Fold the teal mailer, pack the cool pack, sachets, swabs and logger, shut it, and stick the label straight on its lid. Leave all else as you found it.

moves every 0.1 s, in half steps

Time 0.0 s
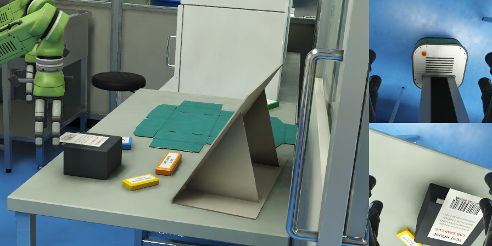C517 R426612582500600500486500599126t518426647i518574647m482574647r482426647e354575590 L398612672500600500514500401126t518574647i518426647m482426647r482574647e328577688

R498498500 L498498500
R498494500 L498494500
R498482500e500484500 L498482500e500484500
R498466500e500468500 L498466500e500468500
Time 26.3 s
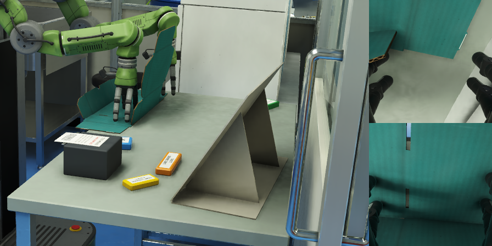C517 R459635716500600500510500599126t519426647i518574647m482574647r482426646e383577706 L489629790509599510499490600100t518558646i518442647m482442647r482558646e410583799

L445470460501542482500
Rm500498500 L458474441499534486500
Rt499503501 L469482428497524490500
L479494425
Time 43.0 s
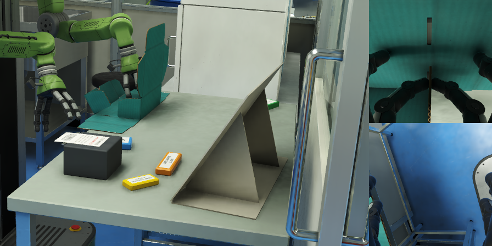C517 R407644698530587460420545539126t518426647i518574647m482574647r482426647e345567664 L467633766531595491524501597100t518559646i518443645m482493642r482507643e382581809

R506556498490450497500
R512548495490456499500
R530528494494472500500
R547508491
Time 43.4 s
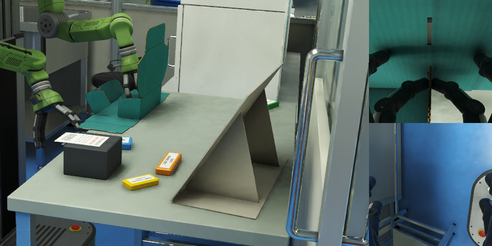C517 R410653698542584465413548509126t518426647i518574647m482574647r482426647e349568659 L467633766531595491524501597100t518559646i518443645m482493642r482507643e382581809

R543482489504498498500
R526456492506500498500
R514440499510500497500
R513436509514500495500
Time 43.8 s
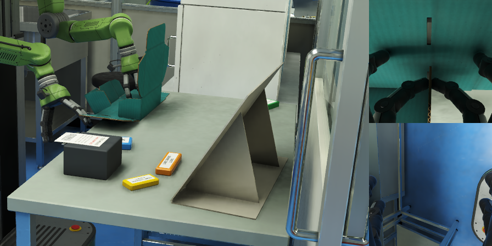C517 R415646696544585469413548510126t518427647i518574647m482574647r482430649e333565671 L467633766532594491524501597100t519559646i518443645m482493642r482507643e382581809

R513438521518502495500r500495498
R516446533520502495500r500493497
R519454547522500494500r500492496
R522464555522500494500r500490495
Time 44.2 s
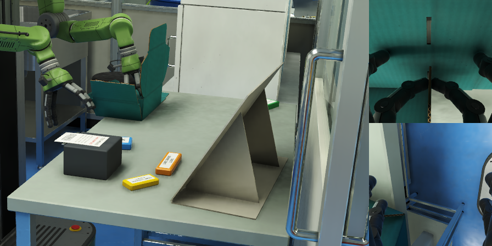C517 R418634703547586481415550518126t518426647i518574647m482574647r482431649e329562670 L468633766532594492523501597100t519559646i518443646m482493642r482507643e382581809

R519478543516500495500r500490495
R512492521508500497500r500491496
hold
hold
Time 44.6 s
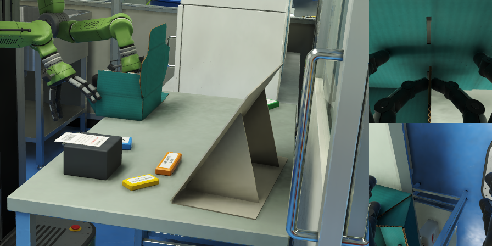C517 R420632709548587487416550522126t518426647i518574647m482574647r482423645e332562668 L468633766532594492523501597100t519559646i518443646m482493642r482507643e382581809

R520486503508512499500t500501500i500499500m500499500r500501500
R536472501514522497500t500507500i500493500m500494500r500510501e480522558 Le498500502
R544468501516526495500t500512500i500488500m500488500r500516502e488530563
R544468499516526497500t500511500i500489500m500489500r500514501
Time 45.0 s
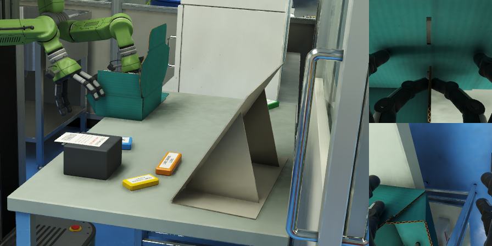C517 R425627709549586488421550537118t518433647i518567647m482567647r482432646e329566678 L468633766532594491523501597100t518559646i518443646m482493642r482507643e382581809

R544466497514524497500t500508499i500491499m500491499r500506500
R544468497510520497500i500497500m500496500r500505500
R546470495506512500500t500500501i500496501m500496501r500506501
R547472491t500510503i500477501m500477501r500526501
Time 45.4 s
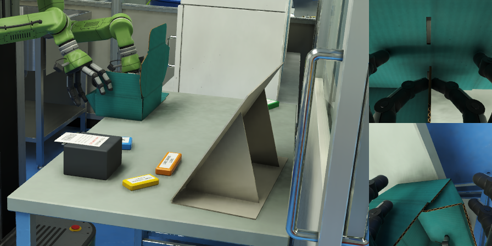C517 R434620708549586489429547552102t518441647i518559647m482558647r482441647e332571689 L468633766532594491523501597100t519559646i518443646m482493642r482507643e382581809

R549478491t500527501i500455495m500455495r500546495
R549482491t500536497i500446488m500444488r500554487
R534490494t500490498i500520499m500517499r500477499
Rm500536499r500453501
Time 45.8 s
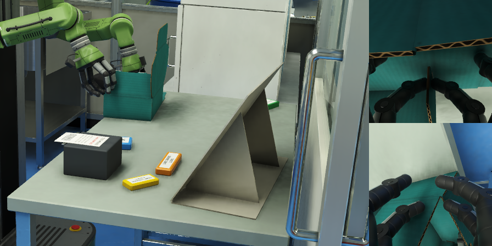C517 R443616706548587489428547551034t518467648i518517644m482526646r482481644e339575697 L468633766532594492523501597103t519560646i518441645m482492642r482508643e382581809

Rt500475499m500545498r500444498
R500502500m500519497r500465492
Rm500500499r500480493
Rm500493501r500492497
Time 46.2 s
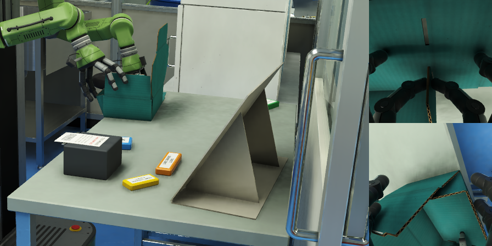C517 R443616706549587488428547552099t518442647i518557647m482565645r482423642e339575697 L468633766532594492523501597103t519560646i518441645m482492642r482508643e382581809

Rm500493501r500501500
Rm500494502r500507503
Rm500494501r500511504
Rr500514504
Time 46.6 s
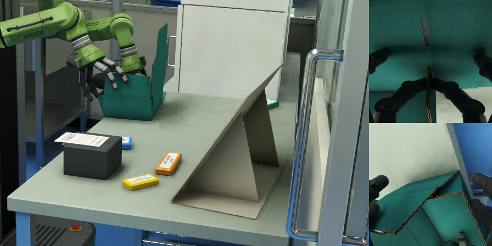C517 R443616706549587488428547552100t518442646i518557647m482560646r482426642e339575697 L468633766532594492523501597103t519560646i518441645m482492642r482508643e382581809

R504502500m500495501r500515504
R512502499r500513503
R518500499r500511502
R522500498r500508501
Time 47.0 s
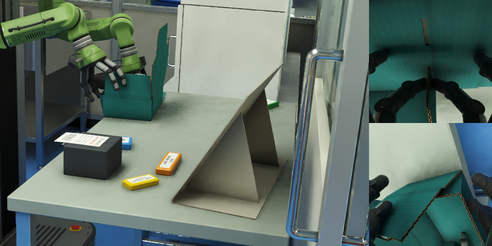C517 R445616705549587489428547552100t518442647i518558647m482557647r482441646e341576698 L468633766532594492523501597103t519560646i518441645m482492643r482508643e382581809

R522500498r500505501
R522502498
R520502499
R514500499r500499500
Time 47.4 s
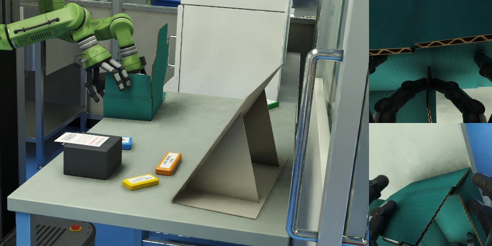C517 R449616705548587489428547552100t518442647i518558647m482557647r482446647e344577700 L468633766532594492523501597103t519560646i518441645m482492643r482508643e382581809

Rm500498500
Rr500498500
Rr500497500
R504502504498498498500
R507500512496488500500m500496501r500498500
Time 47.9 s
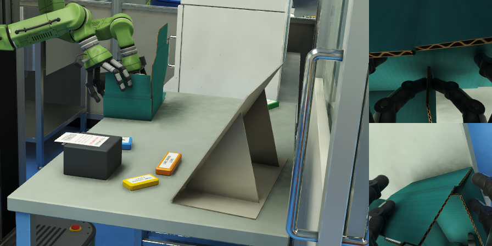C517 R449616705549587489428547551100t518442647i518558647m482559646r482443647e345577700 L468633766532594492523501597103t519560646i518441645m482492643r482508643e382581809

R509498519492476501500r500498499
R512498523490470501500
R510498525488468503500
R512500535486468503500 L494526504
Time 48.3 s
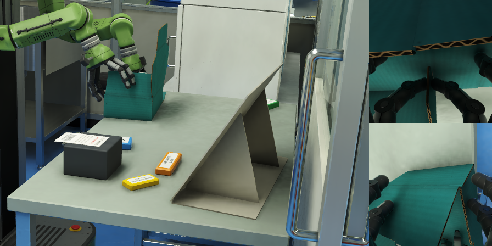C517 R451615710549587493419549532100t518442647i518558647m482556647r482441646e347578699 L468633766532594492523501597103t519560646i518441645m482492642r482508643e382581809

R515504545486468507500
R520516553491474517500m500499500 L494528506
R520528555494482526500m500499500 L494530506
R517538543496490534500m500501500r500502501 L494532506
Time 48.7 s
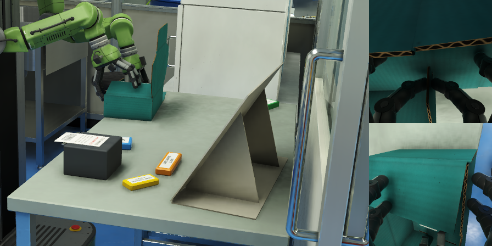C517 R454618720541591495410541512100t518442647i518558647m482556647r482440646e358580699 L468633766532594492522501597103t518559646i518440645m482492642r482508643e382581809

R512544529499498538500r500503501 L495534508
R505546514497502538500 L495536508
R498548504493502541500m500501500 L495538508i500501501
R495546490493502539500t500503501
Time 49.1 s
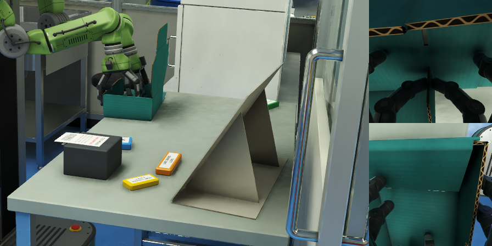C517 R454628724514599491402515511102t518440646i518558647m482557647r482442647e374580704 L468634766532594492522501597103t518558646i518439645m482492642r482508643e382581809

R494538478496502532500
R496522466499502520500t500504501
R497506458r500499500
R497498460
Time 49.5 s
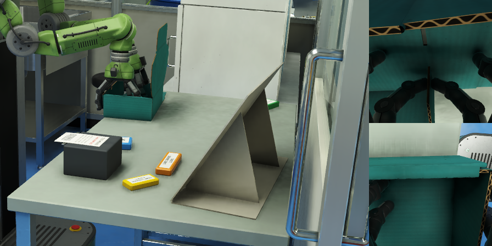C517 R452632718499600490401500511100t516442647i518558647m482557647r482442647e379579706 L468634766532594492522500598103t518557646i518438645m482492642r482508643e382581809

R497498462
R500498474
Rt503502500
hold
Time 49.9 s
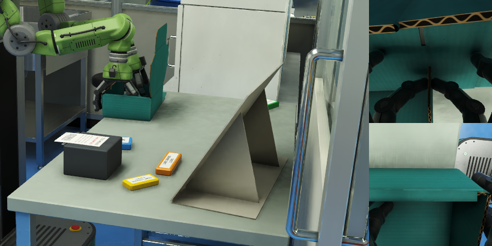C517 R451632715499600490400499509099t516443647i518558647m482557647r482442647e377579705 L468634766532594493523500597103t518555646i518436645m482492642r482508643e382581809

Rt504501500
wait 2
R505508488t505500499
R505514488
R503520488t505499499
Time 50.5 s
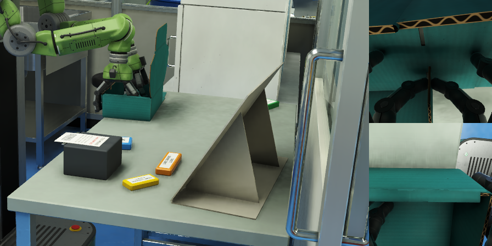C517 R451633715499599490400500509098t517444646i518558647m482557647r482442647e377579705 L468634766533594493523500597103t518555646i518436645m482492642r482508643e382581809

R501522490t505499500
R500514502
R501500514500510504500t505499501
R505480512503510514500t503500501e535500508 Le490500505
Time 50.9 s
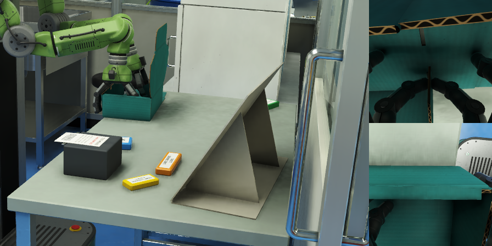C517 R451634716499599489401501511101t521441646i518558647m482558647r482442647e377580705 L468634766532594492523500597103t518556646i518437644m482492642r482508643e382581809

R508460505506508526500t502502501
R512452501506506530500t500501501
R512452501506506532500t500501500
R514460499506504536500t499500500e573420507 Le492504505
